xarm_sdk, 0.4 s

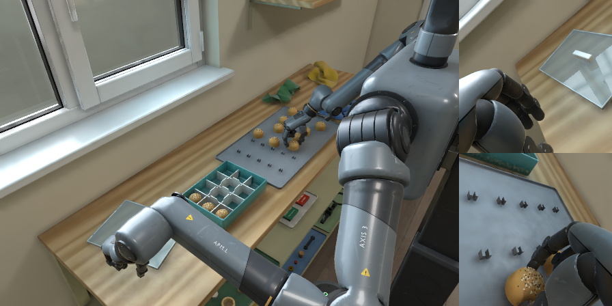R 469 -279 36, 0 -1 -100, 70 71 0, 22, tips 17 19 124, 26 72 125, 6 43 73, -13 41 65. L 400 539 168, 0 0 -100, -100 0 0, 29, tips 17 -24 123, 26 -70 125, 6 -70 124, -13 -40 67. Base. Camera -57 740 801, 52 -62 -59, -77 -64 -1
right.set_servo_cartesian([469.2, -279.3, 35.6, -179.8, 0.5, 135.5])
right.set_gripper_position(196)
right.move_thumb(16.6, 19.0, 123.5)
right.move_index(25.8, 71.9, 124.6)
right.move_middle(5.6, 43.4, 73.3)
right.move_ring(-13.2, 40.5, 65.2)
left.set_servo_cartesian([399.6, 539.4, 168.0, 180.0, 0.0, -90.0])
left.set_gripper_position(258)
left.move_thumb(17.0, -24.2, 123.3)
left.move_index(25.6, -70.0, 124.8)
left.move_middle(5.6, -69.7, 124.3)
left.move_ring(-13.1, -40.4, 67.0)
base.move(0.0, 0.0, 0.0)

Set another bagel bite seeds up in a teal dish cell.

right.set_servo_cartesian([467.8, -250.3, 99.2, -180.3, 0.2, 135.4])
right.set_gripper_position(50)
right.move_thumb(17.6, 31.1, 121.5)
right.move_index(24.8, 61.9, 122.6)
right.move_middle(5.6, 43.4, 69.4)
right.move_ring(-13.2, 40.5, 60.9)
left.set_servo_cartesian([399.4, 539.7, 168.0, 180.0, 0.0, -90.0])
left.set_gripper_position(260)
left.move_thumb(17.1, -24.0, 123.3)
left.move_index(25.5, -69.9, 124.1)
left.move_middle(5.6, -69.5, 124.4)
left.move_ring(-13.1, -40.4, 67.1)
